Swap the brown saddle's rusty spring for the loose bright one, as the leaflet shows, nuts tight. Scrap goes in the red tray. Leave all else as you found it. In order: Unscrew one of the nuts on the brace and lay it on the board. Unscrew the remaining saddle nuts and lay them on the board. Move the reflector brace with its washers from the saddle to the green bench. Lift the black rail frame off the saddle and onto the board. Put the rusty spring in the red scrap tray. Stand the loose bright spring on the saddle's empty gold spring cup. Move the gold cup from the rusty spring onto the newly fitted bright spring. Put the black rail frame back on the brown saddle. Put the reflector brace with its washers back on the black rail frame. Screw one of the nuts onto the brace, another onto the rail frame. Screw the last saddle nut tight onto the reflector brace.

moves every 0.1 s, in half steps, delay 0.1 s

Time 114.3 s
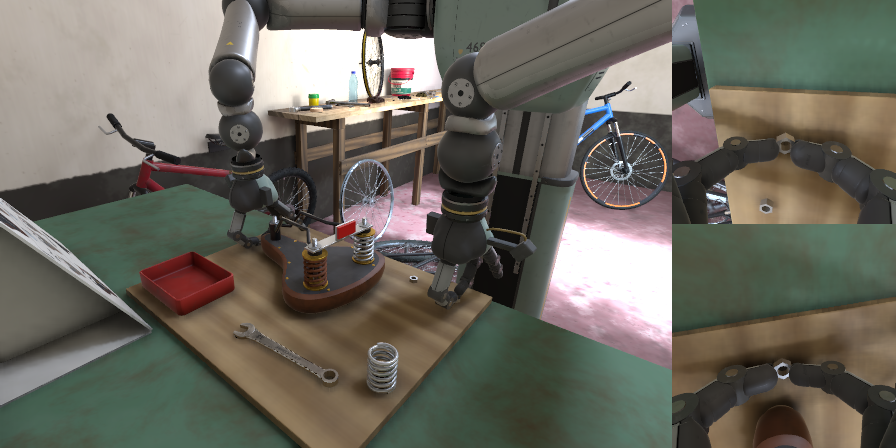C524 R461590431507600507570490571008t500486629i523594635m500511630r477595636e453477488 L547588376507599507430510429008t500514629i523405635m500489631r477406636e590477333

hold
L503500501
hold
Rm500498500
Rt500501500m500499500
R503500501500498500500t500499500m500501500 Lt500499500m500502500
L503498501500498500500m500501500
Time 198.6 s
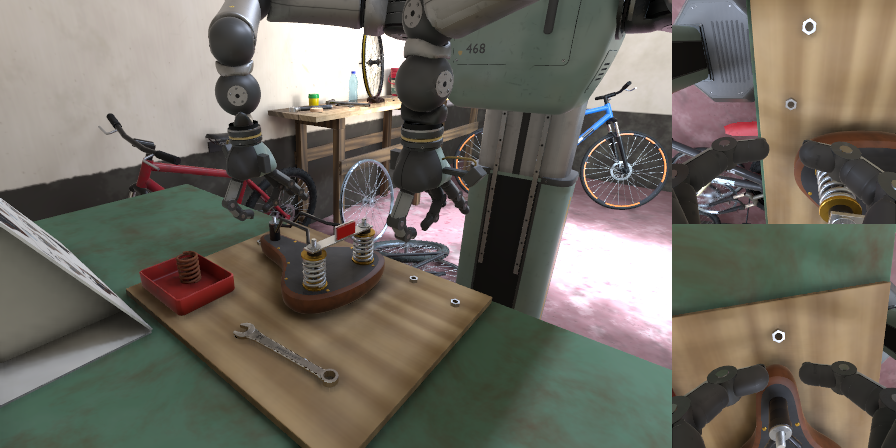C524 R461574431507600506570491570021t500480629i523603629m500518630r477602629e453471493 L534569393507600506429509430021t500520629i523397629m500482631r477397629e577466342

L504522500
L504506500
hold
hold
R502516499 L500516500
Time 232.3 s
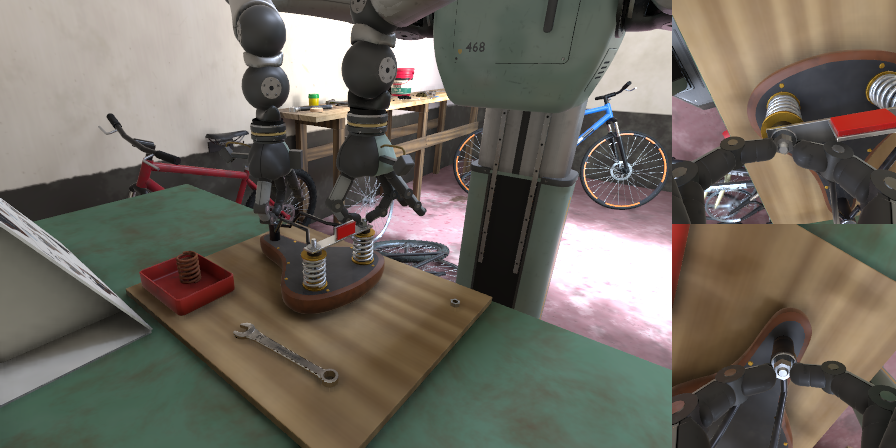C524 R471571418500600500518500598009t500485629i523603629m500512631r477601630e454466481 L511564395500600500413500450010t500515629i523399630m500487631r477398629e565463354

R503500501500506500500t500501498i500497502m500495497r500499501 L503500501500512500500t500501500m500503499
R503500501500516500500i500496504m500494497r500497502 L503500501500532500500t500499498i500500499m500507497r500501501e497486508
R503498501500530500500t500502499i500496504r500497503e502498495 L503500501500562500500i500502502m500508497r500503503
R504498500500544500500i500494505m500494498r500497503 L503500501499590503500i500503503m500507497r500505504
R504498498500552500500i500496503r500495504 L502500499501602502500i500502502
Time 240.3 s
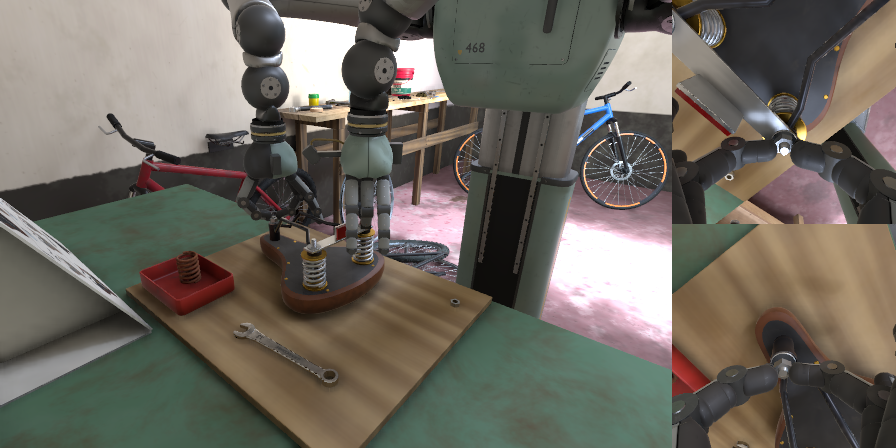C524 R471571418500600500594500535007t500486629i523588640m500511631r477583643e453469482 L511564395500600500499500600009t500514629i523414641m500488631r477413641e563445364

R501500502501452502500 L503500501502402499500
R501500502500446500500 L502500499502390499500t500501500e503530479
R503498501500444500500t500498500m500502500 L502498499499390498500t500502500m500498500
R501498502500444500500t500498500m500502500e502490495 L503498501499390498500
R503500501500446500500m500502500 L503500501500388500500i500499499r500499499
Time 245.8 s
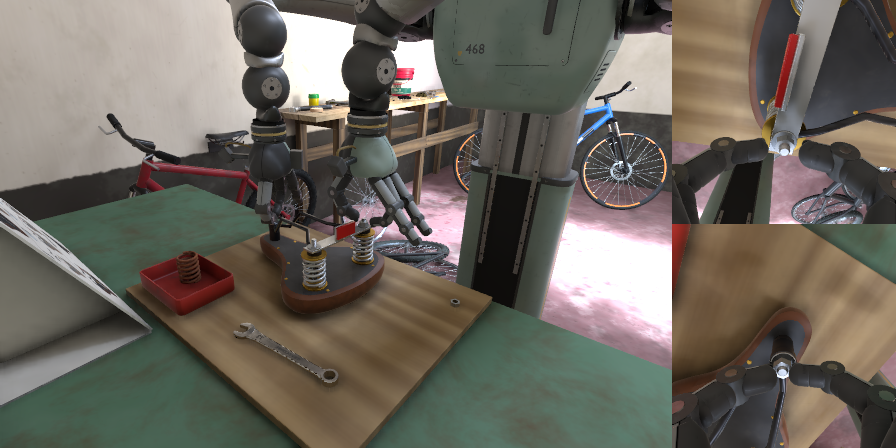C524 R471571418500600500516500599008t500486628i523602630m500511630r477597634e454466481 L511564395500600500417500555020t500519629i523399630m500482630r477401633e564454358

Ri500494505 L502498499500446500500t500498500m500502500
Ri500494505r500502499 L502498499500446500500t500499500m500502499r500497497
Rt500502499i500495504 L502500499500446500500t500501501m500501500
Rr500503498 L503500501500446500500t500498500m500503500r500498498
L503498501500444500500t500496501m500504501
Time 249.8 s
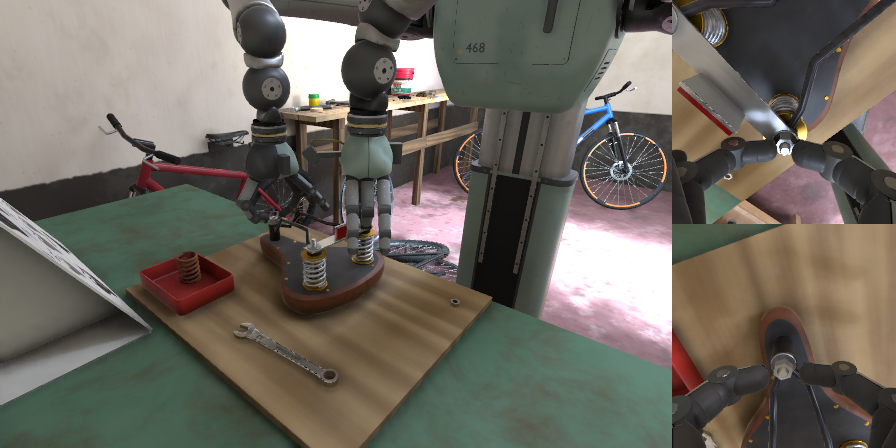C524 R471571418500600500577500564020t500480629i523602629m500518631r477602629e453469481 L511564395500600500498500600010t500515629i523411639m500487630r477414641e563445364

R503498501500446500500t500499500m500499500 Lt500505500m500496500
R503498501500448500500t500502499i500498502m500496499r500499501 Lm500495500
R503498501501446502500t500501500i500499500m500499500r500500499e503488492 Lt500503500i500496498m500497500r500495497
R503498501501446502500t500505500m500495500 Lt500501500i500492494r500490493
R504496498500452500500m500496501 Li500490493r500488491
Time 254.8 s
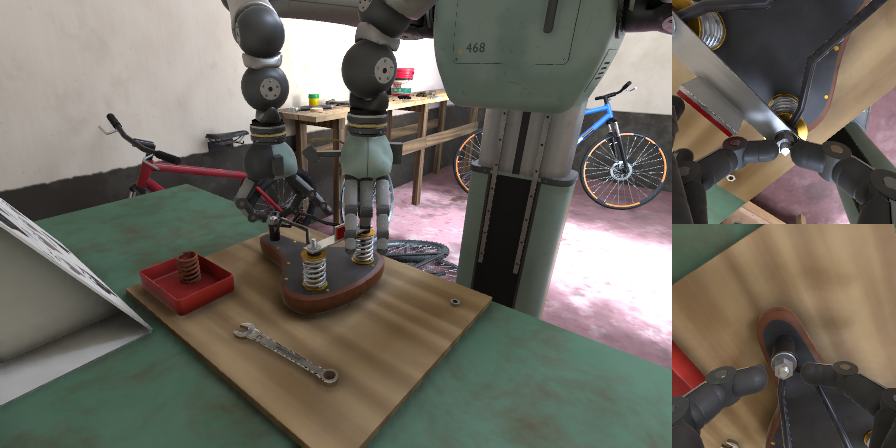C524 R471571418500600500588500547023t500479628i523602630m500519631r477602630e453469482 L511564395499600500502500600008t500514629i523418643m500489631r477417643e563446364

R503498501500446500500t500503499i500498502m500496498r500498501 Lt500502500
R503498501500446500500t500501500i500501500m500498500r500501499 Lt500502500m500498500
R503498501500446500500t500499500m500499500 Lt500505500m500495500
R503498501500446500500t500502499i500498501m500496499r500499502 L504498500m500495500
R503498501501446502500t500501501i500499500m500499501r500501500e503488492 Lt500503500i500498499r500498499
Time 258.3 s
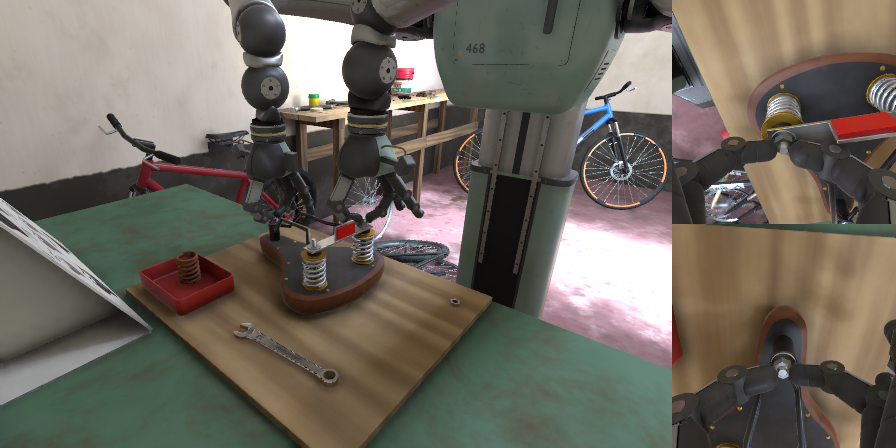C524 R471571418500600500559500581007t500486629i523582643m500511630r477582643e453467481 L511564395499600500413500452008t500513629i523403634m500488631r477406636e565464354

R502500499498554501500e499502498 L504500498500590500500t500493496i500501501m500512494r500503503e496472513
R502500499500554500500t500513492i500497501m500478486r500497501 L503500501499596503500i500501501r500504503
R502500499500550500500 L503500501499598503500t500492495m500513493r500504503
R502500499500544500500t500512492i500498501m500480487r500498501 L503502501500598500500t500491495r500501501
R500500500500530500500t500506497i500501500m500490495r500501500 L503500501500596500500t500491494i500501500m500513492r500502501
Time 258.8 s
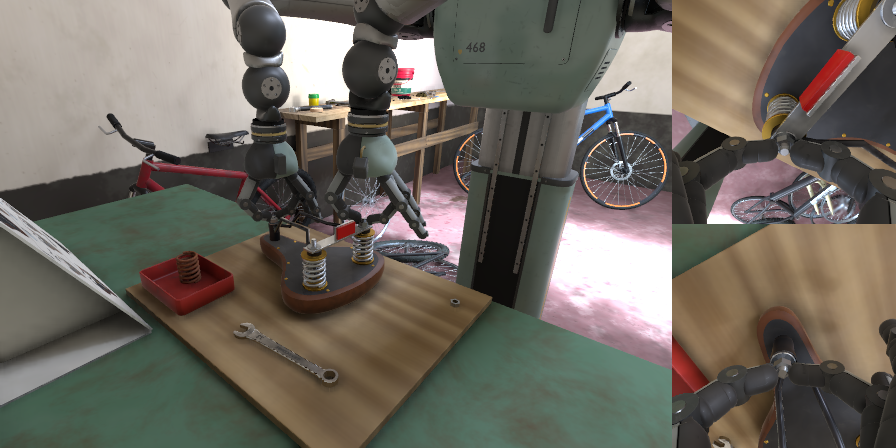C524 R471571418500600500590500544007t500486629i523579644m500511631r477579644e453469482 L511564395500600500405500532007t500513629i523405636m500489630r477410639e565457356

R500500500500516500500t500500499m500499500 L504500500501596502500i500501501m500514492r500501500
Rt500499500m500501500 L504502498501578502500t500490494i500501501m500515491r500499499
L504502498500552500500t500489493i500504503m500516490r500502501
Rt500498500m500502500 L504502500498534501500i500502502m500517490r500504502
R503500501t500497500m500502500 L504502500498526501500
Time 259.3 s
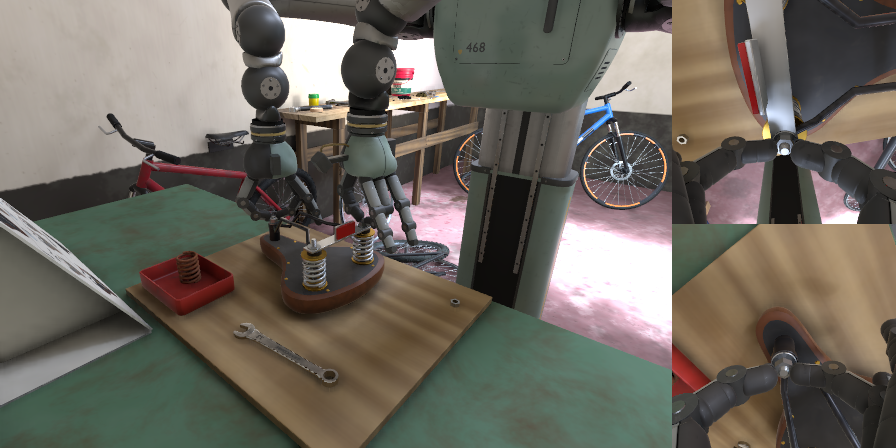C524 R471571418500600500594500534009t500486629i523580644m500512630r477581644e453469482 L511564395500600500447500585009t500514629i523408638m500488630r477411640e564451360

Rt500494500i500504498m500507500r500504498 L504502500500516500500t500487492m500518489r500504502
Rt500494500i500513492m500509500r500512493 Li500501500m500519488r500504502
Ri500514492m500506500r500514492 L504502500500502500500
Ri500513491r500513492 Lt500486491i500503502m500520487r500504502
Ri500512491r500510492 Lt500487492i500505503m500519488
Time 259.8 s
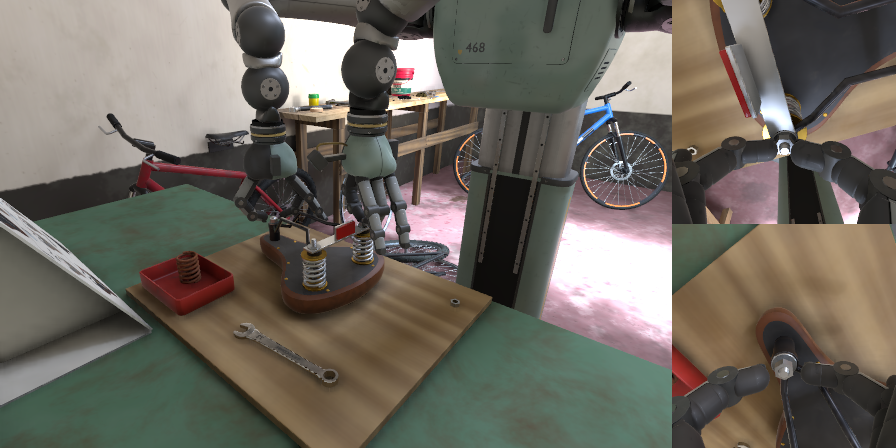C524 R471571418500600500594500534022t500480629i523592638m500520630r477592638e453469482 L511564395500600500457500590009t500514629i523410639m500488630r477418643e564450361

R503498501500484500500i500506495 L504502500500498500500t500494497i500502501m500509496r500501500
R503498501500462500500t500502500i500507494r500507494 L504502500500496500500t500501500i500499499m500501500r500498499
R504498498501450502500t500504500m500496500r500507494 Lm500499500
R504498498501446502500t500501500m500498500e502490490 Lt500501500
R503498501500446500500i500503497m500500501 L503500501500500500500t500502500m500498500e498498505
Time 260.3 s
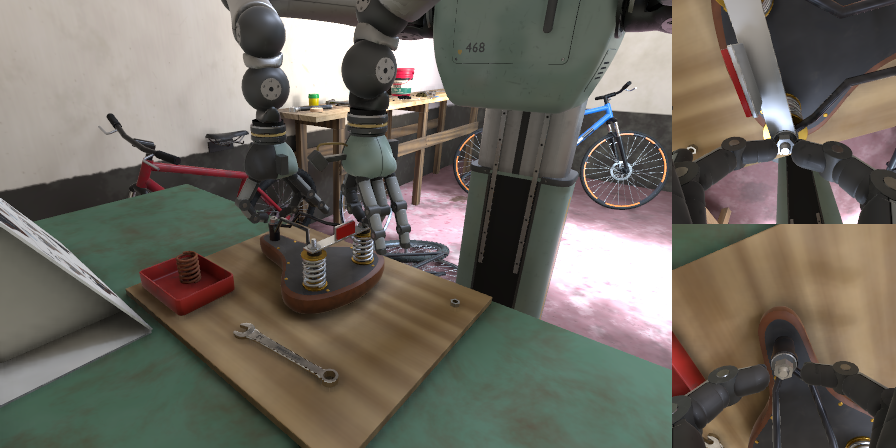C524 R471571418500600500580500560020t500481629i523600632m500519630r477601631e453469482 L511564395500600500456500590009t500515629i523411640m500488630r477418643e564450360

R503498501500446500500t500502500m500498500 Lt500503500m500497500e498496505
R503498501500444500500t500500499m500498499 L503488501500500500500t500507500i500497498m500494500r500496498
R502498499500446500500t500499500m500499500 L504474500i500492495m500494500r500489493
R502498499501446502500t500502500m500497500 L509464496500492500500t500504500i500490493r500485490
R504498500501446502500t500504501m500496501 L514460493500482500500t500499500i500491493m500500501r500486490
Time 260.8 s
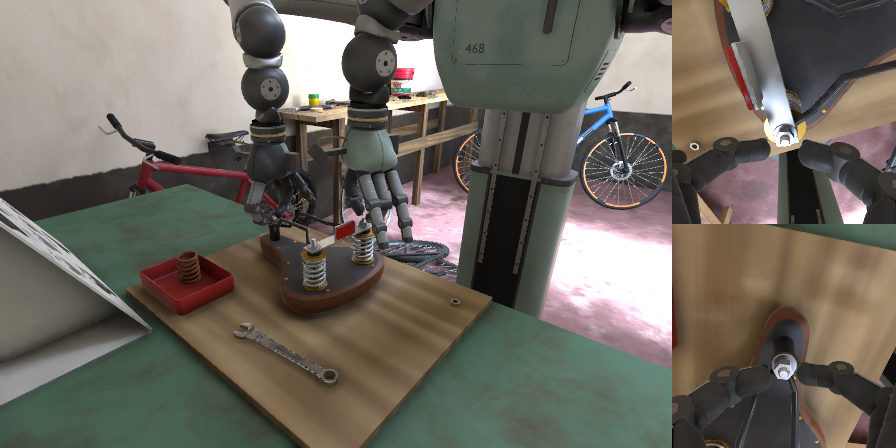C524 R471572418500600500540500591018t500481628i523599632m500517630r477603629e453467481 L512561395500600500456500590021t500520629i523406636m500482630r477412639e565448361

R504498500500462500500m500495500 L530472485502458499500t500499500i500494495m500501500r500490492
R503498501500480500500t500504500m500495500 L546486475503430496500m500501500
R503498501500492500500t500504500m500495500 L558496469502412495500i500496496r500496497
R502498499500496500500t500504500m500498500 L562500467502406495500i500498498r500498499e545520446
Rt500499499 L564500468501404493500e548516449
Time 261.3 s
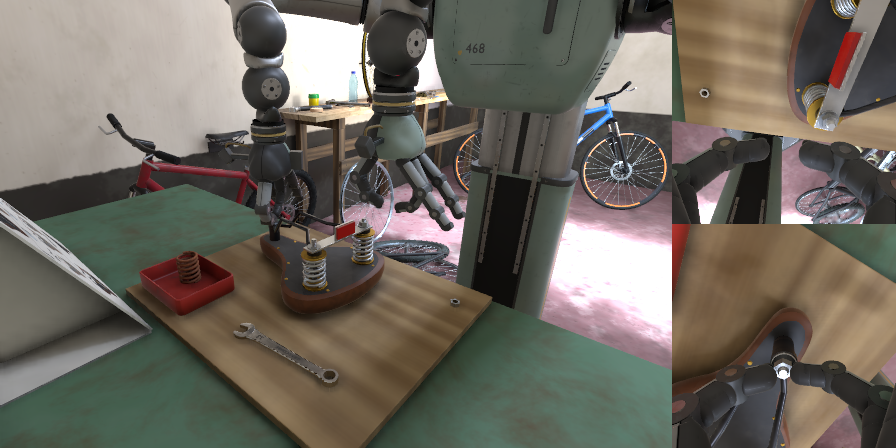C524 R471571418500600500516500599008t500486629i523599632m500512631r477603629e454467481 L522556389501600502414500552020t500520629i523399630m500482631r477398629e573447352

R503500501t500501498i500503498m500495497r500499501 L566500467501404493500i500497497e552518452
Ri500500499m500493496r500497503 L563500466500404491500e553520453
Rt500502499i500499501r500495504 L563502466500402491500r500500499e555520457
Ri500496503r500495504 L560514468500408491500
Ri500494505r500496503 L553530471500420491500r500499499
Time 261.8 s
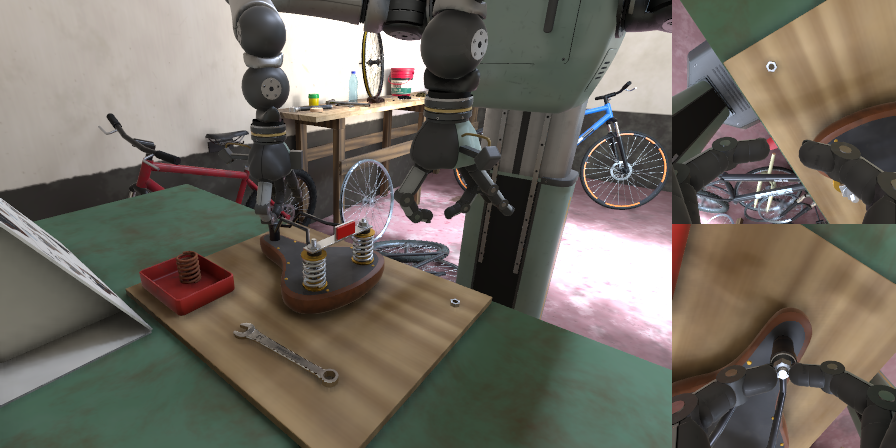C524 R471571418500600500516500599007t500486628i523599632m500511630r477599632e454466481 L539557380504600505407506464020t500520629i523400631m500482631r477399630e588452338

Ri500496503m500495498r500495504 L540552478498438492500
Ri500496503r500495504 L525570487497462495500
L511566495499482498500
L504548500500494500500
L503526501
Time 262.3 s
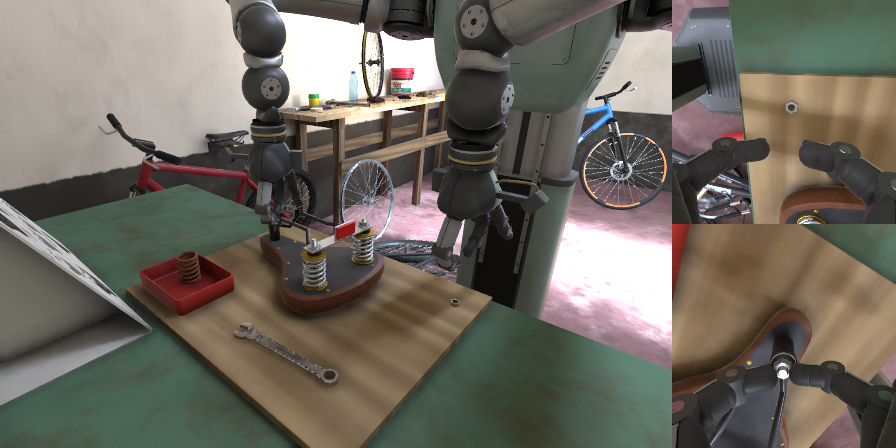C524 R471571418500600500516500599007t500486628i523593637m500511630r477593637e454466481 L547572376506600507430509430020t500520629i523400631m500482631r477397629e594464332

hold
hold
R502500499500510500500 L502516499
R502500499500522500500 L501536497e490520503
R502500499500536500500t500502499i500498501 L499552498500498500500e487530502
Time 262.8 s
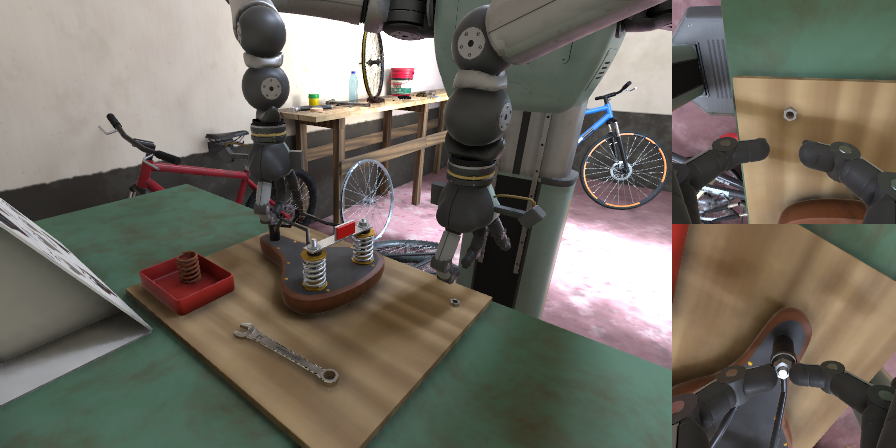C524 R471571418500600500521500598007t500486628i523593637m500511631r477592638e453467481 L547577376507600507429510430020t500520629i523400631m500482631r477397629e593468332

R502500499500546500500 L499560498e485542505
R502500499500552500500i500498501 L500552500e491536500
R502500499500554500500i500498501 L502536499t500498500i500498498m500502500e494524501
R502500499498554501500 L503518501501498502500t500495500m500505500
R502500499498554501500e502502495 L503504501500496500500
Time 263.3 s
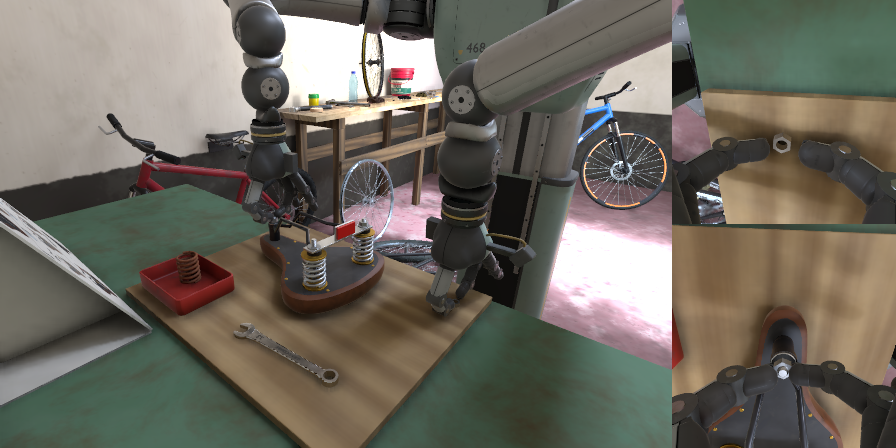C524 R471571418500600500561500579007t500486628i523590639m500511631r477592638e453468481 L546589376507600507430510429019t500519629i523400632m500483631r477397629e590476333

R502500499500554500500 Lt500496500m500505500
R502498499500554500500 Lt500497500i500497497m500505500
R502500499500550500500 Lt500497500m500505500
R503500501500542500500m500496499 L503500501501502502500t500497500m500502500
R503500501500526500500t500501500m500499500 Lt500500499m500502499r500501501
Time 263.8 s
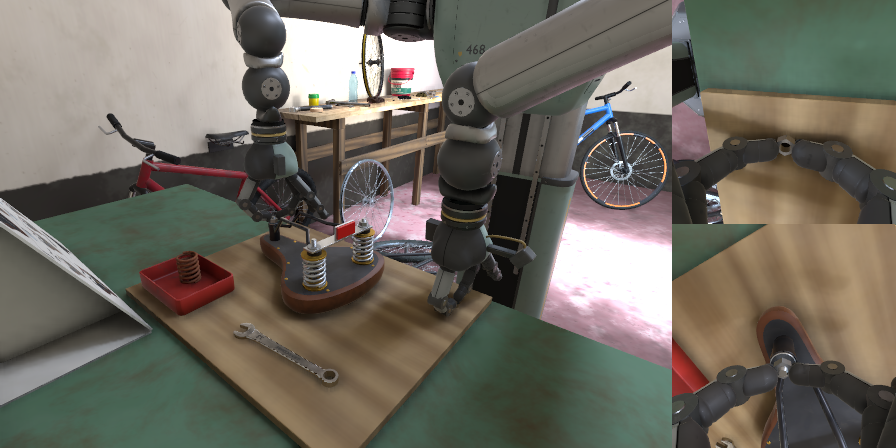C524 R471571418500600500591500542007t500486628i523589639m500511631r477592638e453469482 L547590376507600507431510428008t500515629i523401632m500489631r477397629e590477333

R503500501500508500500t500499500m500501500 L503500501500502500500t500498498i500498499m500505497r500504503
R503500501500482500500 L503492501i500501501r500506505
R503500501501458502500m500501500 L502480499t500497498i500502502m500506497r500506505
R501498502501446502500e502490490 L502462499i500504503r500506504
R503498501500444500500t500497500m500502500 L503442501t500496498i500504503m500506497r500506505
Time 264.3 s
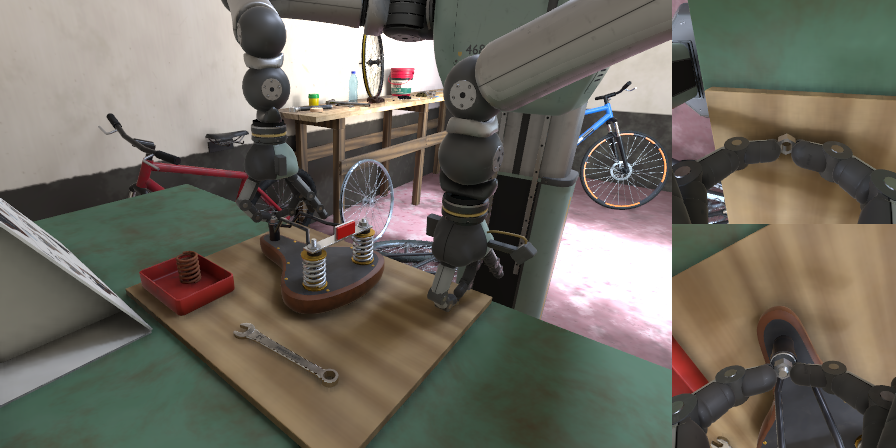C524 R471572418500600500585500553009t500485628i523589639m500512631r477592638e453469482 L546587376507600507430510429007t500515629i523402633m500490630r477403633e590476333

R503498501500446500500m500502500 L504420500i500505504m500507497r500507505
R503498501500446500500t500499500m500502500 L503406501t500495497i500507505m500508496r500507504
R503498501500446500500 L492402502500504500500r500507504e512432505
R503498501501446502500t500502501i500513490m500498500r500510492 L479408502498510501500t500494497r500507504
R500498500501446502500t500505501m500495500 L453426501499520503500i500504502r500506503
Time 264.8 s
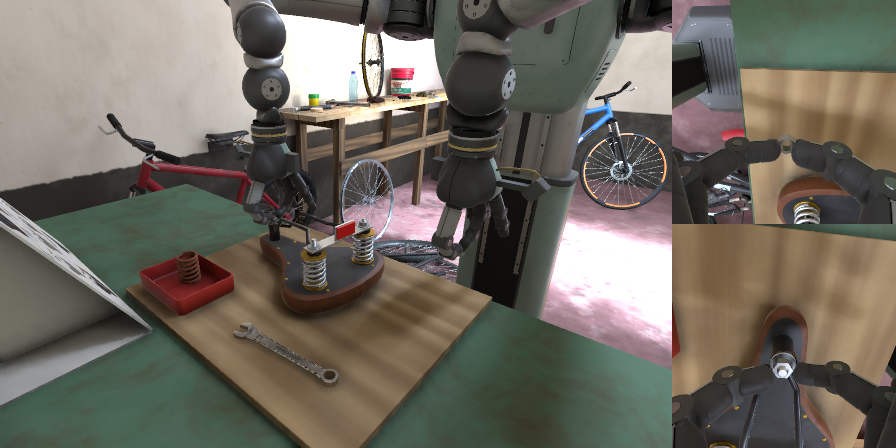C524 R471572418500600500547500588013t500484628i523589639m500515631r477592637e453468482 L545564376506600507429509430007t500515629i523410639m500490630r477413640e594461332

R500498500500448500500t500505500 L431450501499528503500i500504502r500506503
R502498499500466500500t500505500m500495500 L414474503499532503500i500504502r500506503
R503500501500484500500t500500499i500502499m500498498 L401488503498536505500i500505503
R503500501500494500500t500501498i500499502m500494496r500499501 L398496502497538508500i500505503r500504502
Ri500495504r500496503 L400498501497538508500
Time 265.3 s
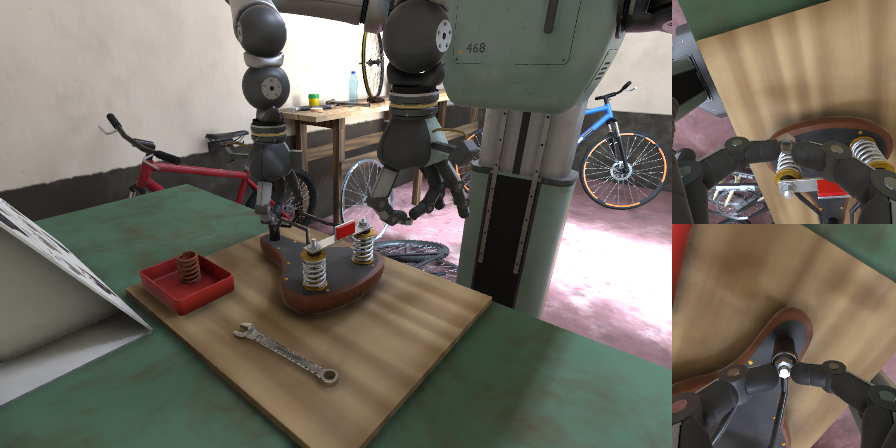C524 R471571418500600500516500599008t500487629i523603629m500512631r477602630e454467481 L523554376504600504412506453007t500514629i523416642m500490631r477420644e583453341

Rt500502498i500494505r500495504 L403498502496538506500
R502500499500500500500i500494505r500495504 L404498501496538506500e433498567
Rt500503499i500494505r500494505 L414498503496534506500e441500565
Ri500494505m500494498r500494505 L427500501496528506500e451506558
Rt500504499i500494504m500493497r500494504e501496493 L455506500497518504500
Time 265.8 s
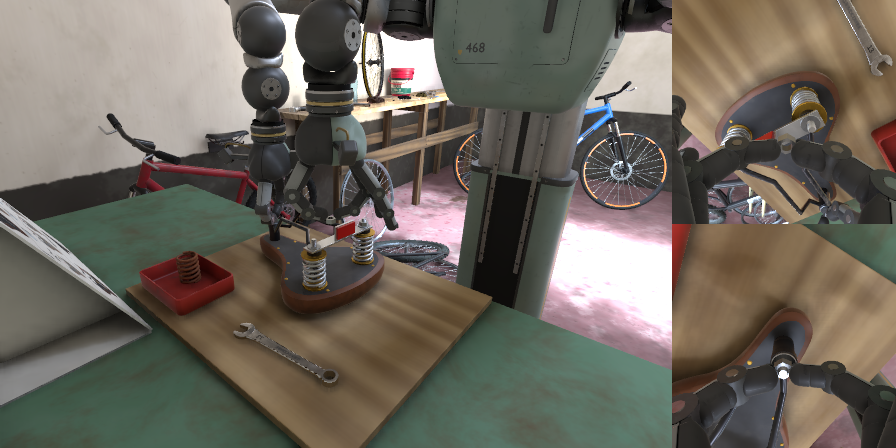C524 R471571418500600500516500599007t500486628i523595636m500511630r477596635e454467481 L497554376501600501401501485007t500514629i523419644m500490631r477422645e565453358

Rt500504498m500492496r500497502 L479512499499508503500
hold
Rt500504498i500495503m500491496r500495503 L502504499
Ri500493504
hold
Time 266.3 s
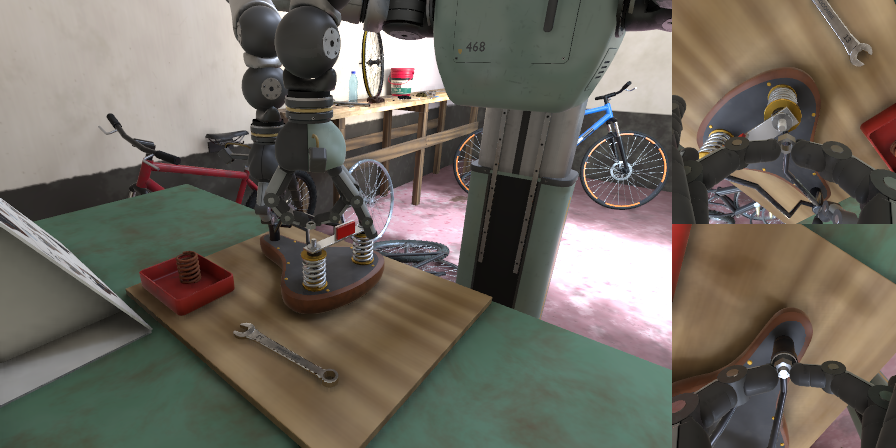C524 R471571418500600500516500599007t500487628i523588640m500512630r477589640e454466481 L492556376500600500400500491007t500514629i523419644m500490631r477422645e560454363

Rt500505497i500495503m500490495r500495503 Lt500494496m500509495
Ri500496502r500496502 L504508500t500493496m500510495
Ri500496502m500489494 L507516501
Ri500498501r500498501 L507518501
Ri500498501r500497501 L506514499
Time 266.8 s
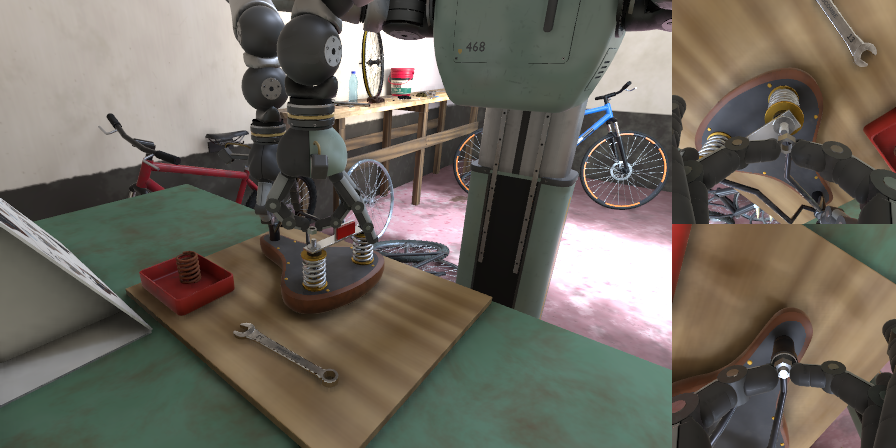C524 R471571418500600500516500599007t500487628i523581644m500512630r477583643e454466481 L492559376500600500400500491007t500514629i523419644m500490631r477422645e560455362

Ri500498501 L504512500
L503512501
Rr500497501 L503510501
L503508501500508500500
L503504501500540500500
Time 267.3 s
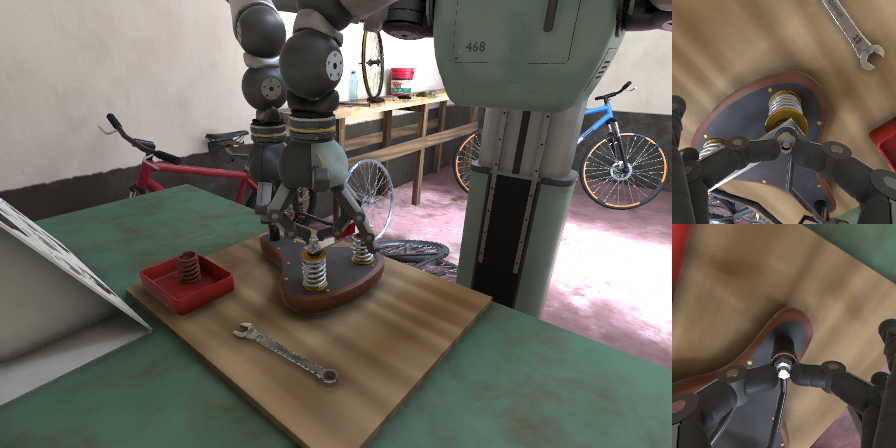C524 R471571418500600500516500599007t500487628i523579645m500512630r477579645e454466481 L493562376500600500400500492007t500514629i523419644m500490631r477422645e560458362

L504502500501574502500
L504502500499592503500e497492508
L504502500498594501500e496502506
L504502498500594500500e496502506
L504502498500594500500e498506501
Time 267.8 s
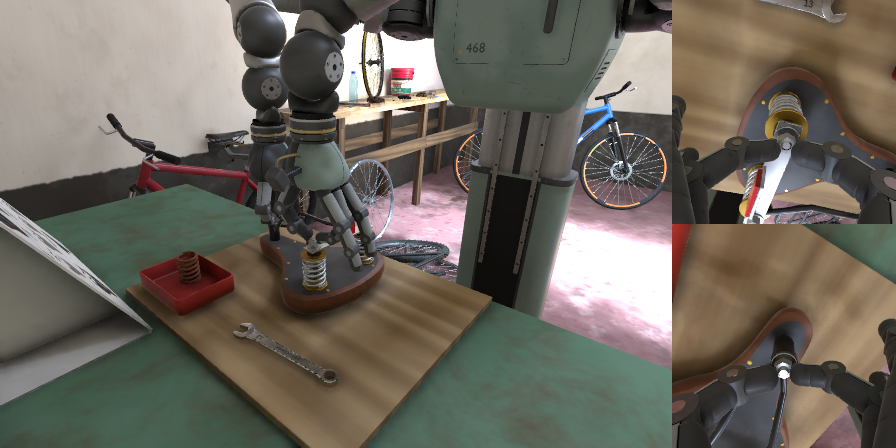C524 R471571418500600500516500599007t500487628i523579645m500512630r477578645e454466481 L493562376500600500419500559007t500514629i523419644m500490631r477422645e560455364

L504502498499596503500
L504502498501594502500e496502504
L504502498500594500500e496508502
L504502498498594501500
L504502498499594503500e495490512
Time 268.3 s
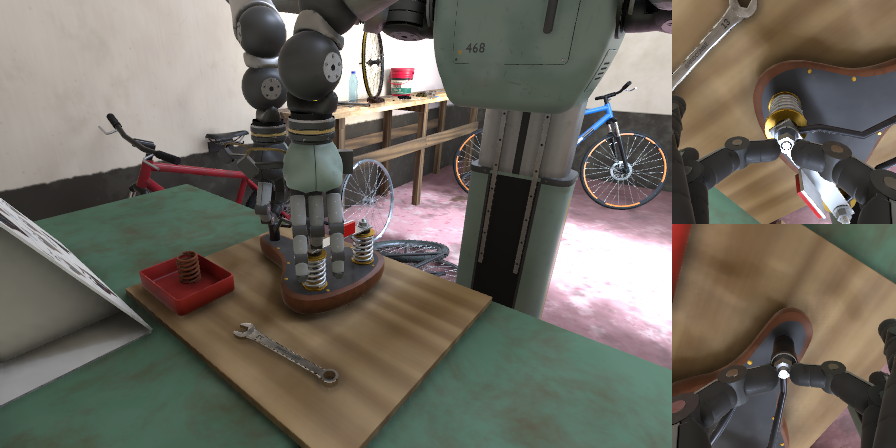C524 R471571418500600500516500599007t500487628i523579645m500512630r477578645e454466481 L492562375500600500494500600007t500514629i523419644m500490631r477422645e560455364

L504502498500588500500
L504502498500556500500
L504502498500522500500
hold
hold
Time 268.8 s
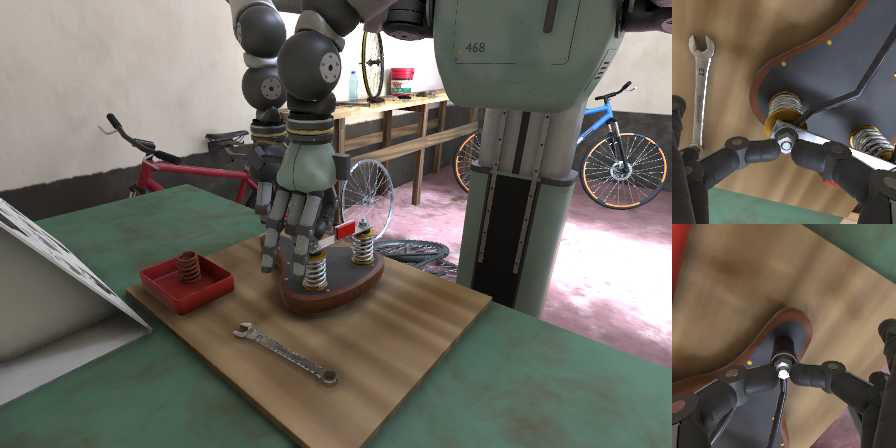C524 R471571418500600500516500599007t500487628i523579645m500512630r477578645e454466481 L492562375500600500544500590007t500514629i523419644m500490631r477422645e559452367

L504502498500498500500t500495497m500508496
Lt500498499m500503499
Lt500501500m500499500
L504502500500492500500m500499500
L504502503500454500500
L502502504500414500500
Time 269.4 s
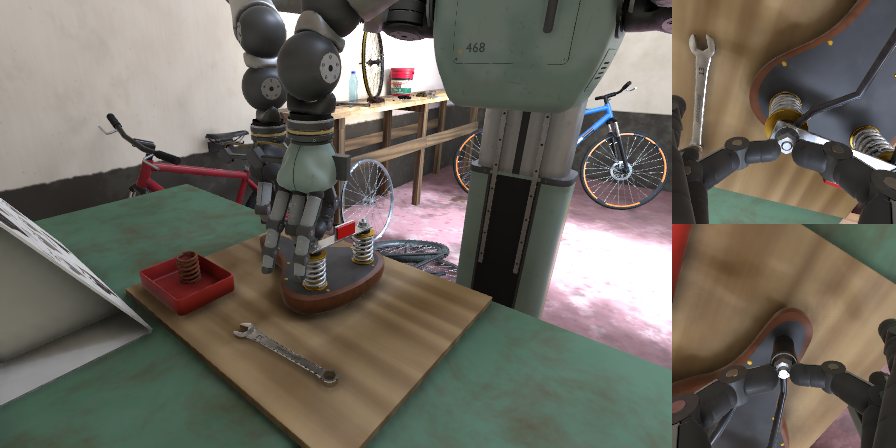C524 R471571418500600500516500599007t500487628i523579645m500512630r477578645e454466481 L492563375500600500542500591008t500515629i523419644m500490630r477422645e559452367

L504500503500396500500t500502500m500498500
L504500503502390499500t500504500m500497500
L503500501502390499500m500497500
L502500499501390497500t500501500
L503498501501392497500i500494497m500498500r500493497
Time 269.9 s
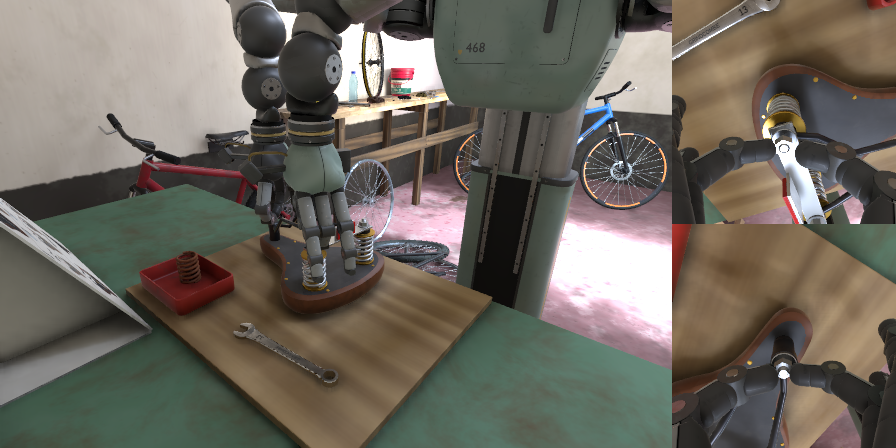C524 R471571418500600500516500599007t500487628i523579645m500512630r477578645e454466481 L492563376499600500452499588014t500518629i523419644m500486631r477422645e560460361

L503498501500390500500t500497500i500478485m500502500r500475484
L502498499500390500500t500494500m500505500
L502498499501398497500e496514502
L503498501501432497500t500495500m500500499
L501500502500472500500t500496500m500499499
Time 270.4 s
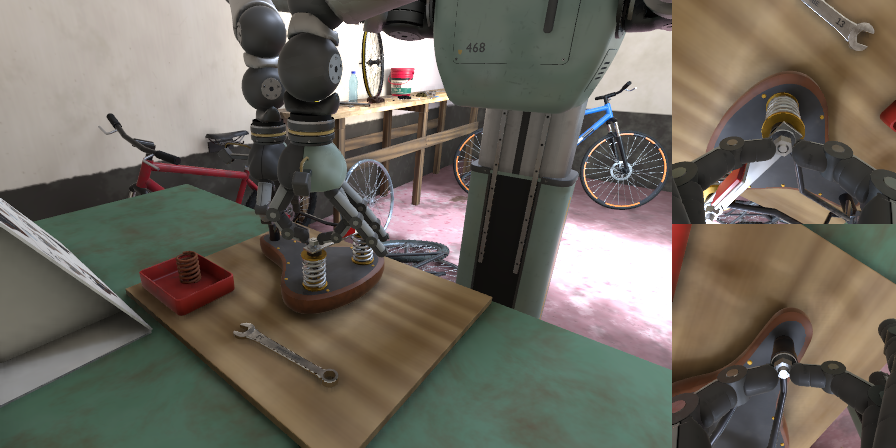C524 R471571418500600500516500599007t500487628i523579645m500512630r477578645e454466481 L492563375500600500400500506010t500514629i523400631m500487631r477399631e560467359

Lt500497500
L503500501t500501499m500504499
R503500501500510500500 L504500500500518500500t500500498i500502502m500508497r500504503
R503500501500520500500 L504500500498540501500i500504504r500506505
R503500501500536500500 L503500501498570501500i500505504m500506498r500506505
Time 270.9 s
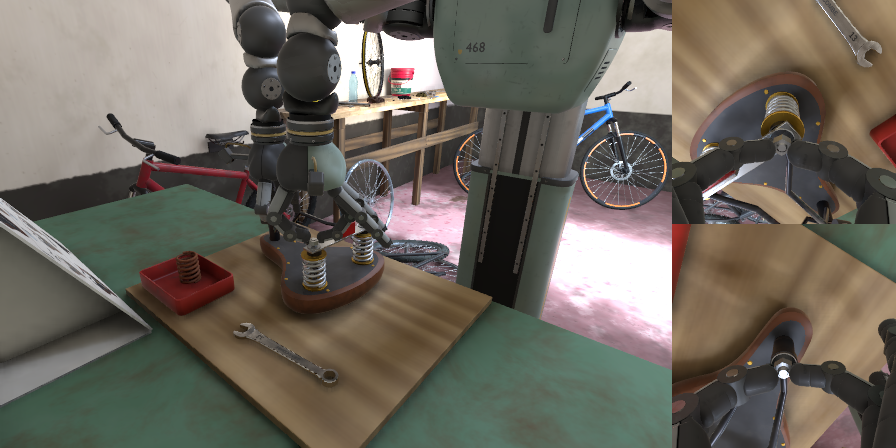C524 R471571418500600500518500598007t500487628i523579645m500512630r477578645e454466481 L492563376500600500400500499008t500512628i523398629m500487630r477398630e560467359

R502500499500548500500 L503500501499594503500t500498499i500504504r500505504
R502500499500554500500 L503500501501606502500i500503503r500505504
R502498499500554500500e500502496 L503500501500606500500i500504503r500505504
R503500501500554500500 L503500501498606501500i500503502r500504503
R503500501500554500500 L503500501499606503500i500501500r500503502
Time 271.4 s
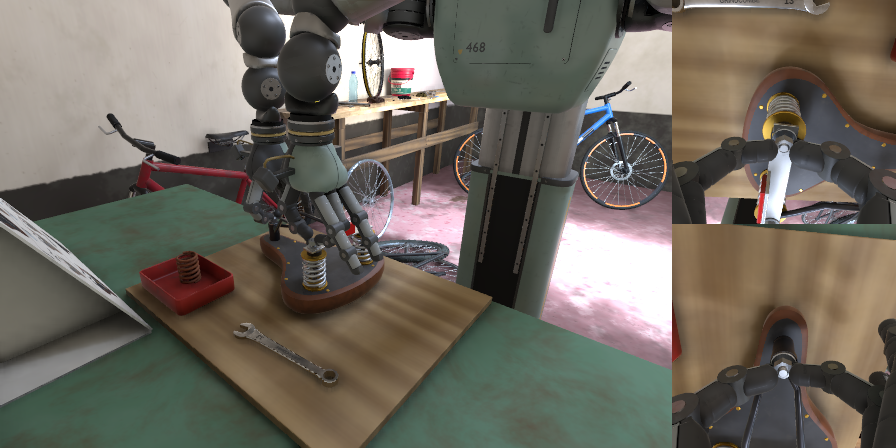C524 R471571418500600500557500582007t500487628i523579645m500511630r477578645e453467481 L492563376500600500432500573008t500513628i523403634m500488630r477406636e560460362

R503498501500554500500 L503500501501604502500
R503498501500552500500 L504500500500604500500
R503500501498548501500 L504500500498596501500
R503500501498540501500t500504498m500492496 L504500500499580503500t500498499i500496497m500503499
R503498501500526500500t500501500m500497499 L504500500501550502500t500499500i500499499m500501500
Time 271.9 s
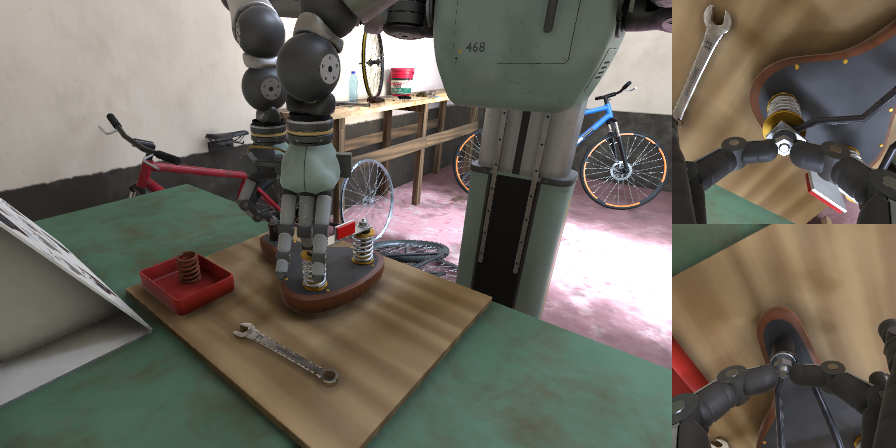C524 R471571418500600500589500545007t500486629i523579645m500511630r477578645e453469482 L492563376500600500521500598008t500513628i523409639m500488630r477409638e559452367

R503498501502508499500t500499500m500501500 L504500500500514500500t500501500i500499500m500499500
R503500501500480500500e503492492 L504500500500460500500
R503500501500456500500m500501500 L503500501500412500500
R502498499501446502500 L502500499502392499500i500499500
R502498499501446502500t500498500m500502500 L502498499502390499500t500502500m500499500
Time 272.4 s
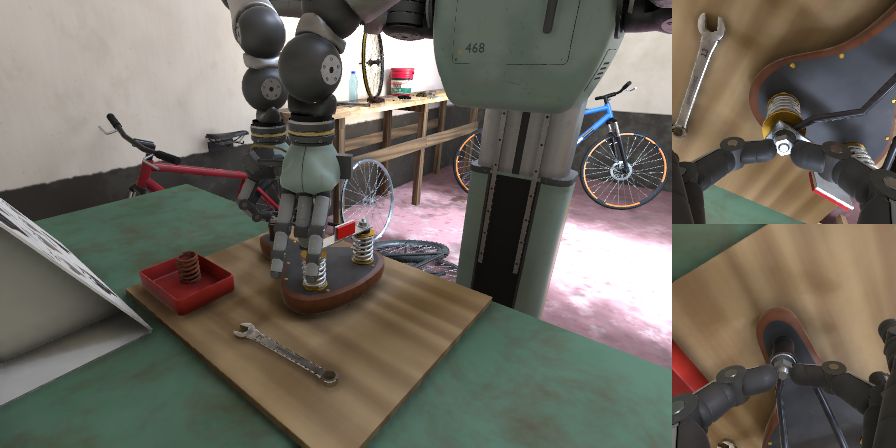C524 R471571418500600500587500549009t500486628i523579645m500512630r477578645e453468482 L492563376499600500512500599010t500514628i523409639m500487630r477409638e559453366

R503498501500446500500t500497500m500503500 L503498501499392498500t500502500m500498500
R503500501500446500500t500498500 L503498501499390498500
R503498501500446500500i500506497r500506497 L503498501500388500500i500496497m500499500r500496497
R503498501500446500500t500502500i500524484m500498500r500525484 L502498499502390499500t500498500i500487490m500501500r500488491
R503498501500446500500t500505500m500495500e503490492 L502498499502390499500t500495500m500505500
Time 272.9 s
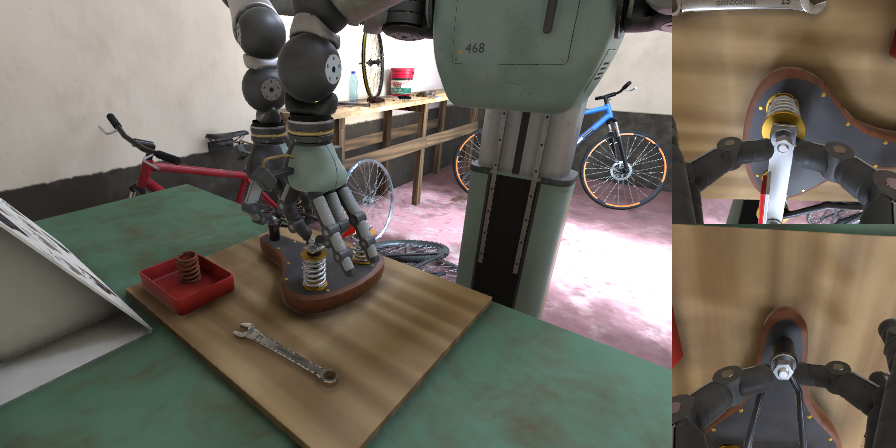C524 R471572418500600500551500586014t500483629i523579645m500515630r477578645e453468481 L492563376500600500420500560013t500516628i523410639m500485630r477409638e560462361

R502498499501448502500 L503500501500396500500
R504496498501464502500t500500501m500495500 L503500501500432500500m500499500e498508501
R504498500500484500500t500499500m500498499 L504500503500472500500t500501500m500501500
R503500501500494500500t500501499i500499501m500495497r500497502 L503500501499492498500t500499499i500499499m500504498r500501500
R502500499500500500500t500502498i500496503r500494505 L503500501500500500500i500501501m500506497r500503502
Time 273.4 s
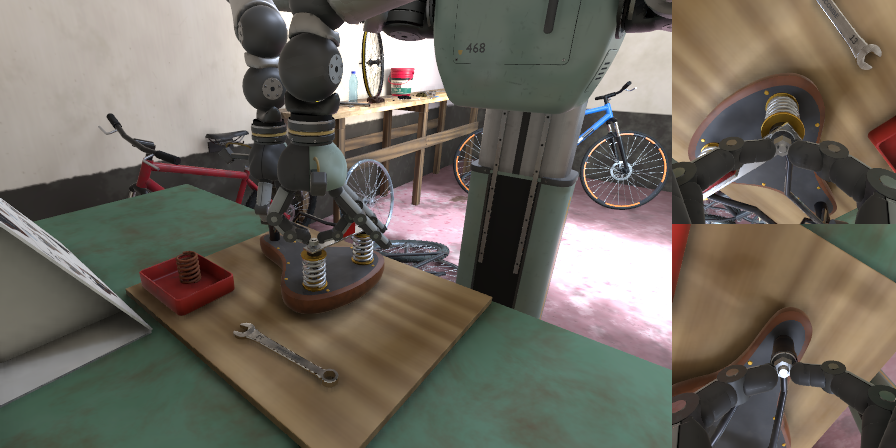C524 R471571418500600500517500599008t500486629i523602630m500512631r477602629e454466481 L492563375499600500400499492009t500512629i523399631m500486630r477398629e561466359

R502500499500508500500t500504499i500495504r500494505 L503498501500518500500t500498499i500502502r500504503
R502498499500520500500t500503499r500495504 L503498501500540500500i500503502m500505498r500505504
R502498499500536500500i500494504r500494504 L503500501500570500500i500503502
R503500501500548500500i500494504m500495498r500495504 L503500501499594503500t500497498i500503502m500506498r500505504
R503500501498552501500t500503498i500493505m500494497r500495504 L503500501499604503500i500506504r500506504
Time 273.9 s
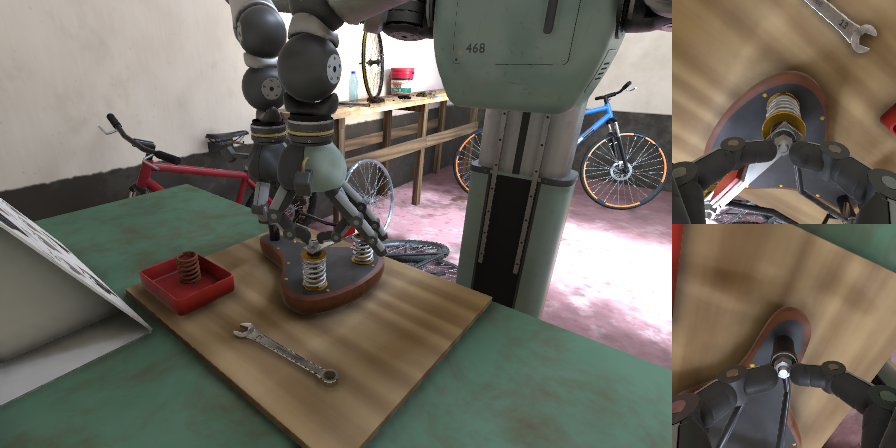C524 R471571418500600500531500595007t500487629i523597634m500512630r477595635e454467481 L492563376500600500402500522008t500513629i523403634m500488630r477403633e560464360

R503500501500554500500t500504498i500495504m500493497r500495504 L503500501501608502500t500496498i500507505m500507497r500507505
R503500501500554500500i500495503m500492496 L503500501500608500500m500508497r500507504
R503500501500554500500t500505497i500493504e499502498 L504500500498606501500t500495497i500507504m500509496r500507504
R503500501500552500500m500491496r500498501 L504500500499606503500t500494497i500507504r500507504e496484513
R503500501500552500500t500506496i500493504m500490495r500498501 L504500500501604502500i500507504r500505503
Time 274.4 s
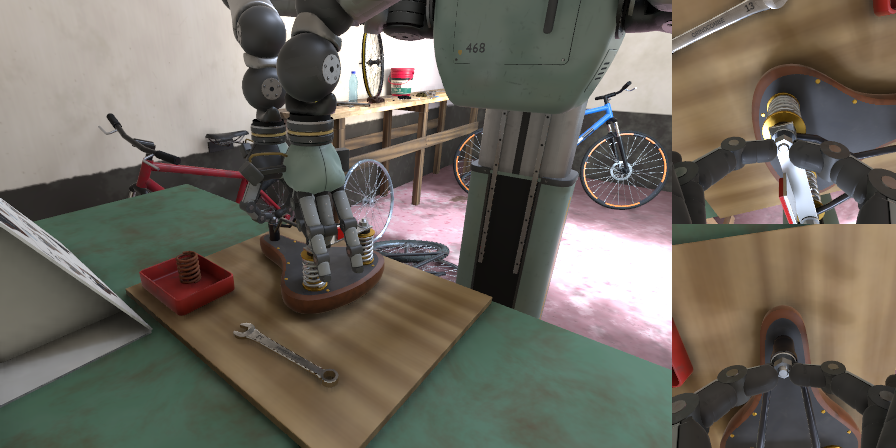C524 R471571418500600500573500569007t500487629i523588640m500511630r477589640e453468481 L492563376500600500465500594007t500513629i523411639m500488630r477412639e559456364

R503500501500548500500i500494503r500497502 L504500500501596502500i500507504r500505503
R503500501500540500500t500505497i500496502m500492496 L504500500498582501500t500495498i500504502m500507497
R503500501500526500500t500502499i500501499m500497499r500499500 L504500500498552501500t500499499i500499499m500503499r500499500
R503500501500512500500t500499500i500504498m500501500r500501499 L504500500500524500500t500501500i500496498m500499500r500497498
hold
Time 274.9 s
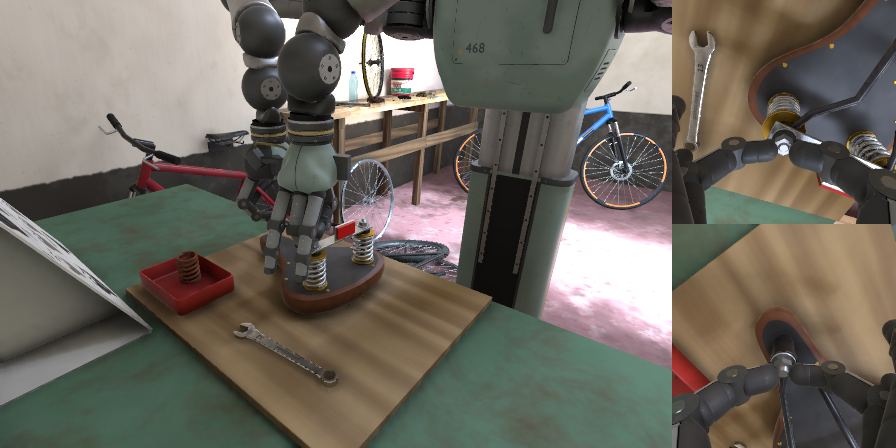C524 R471571418500600500594500535007t500487629i523581643m500511630r477586642e453470481 L492563376500600500541501591007t500513629i523419644m500488630r477418643e559450368

Rt500498500 Lt500502500
Rm500502500 Lm500498500
R503498501t500496500m500504500 Lt500504500m500496500
Rt500494500i500506496m500508500r500506497 Lt500507500i500494496m500493500r500494497
Ri500511493m500506500r500510493 Li500489493m500495500r500489493
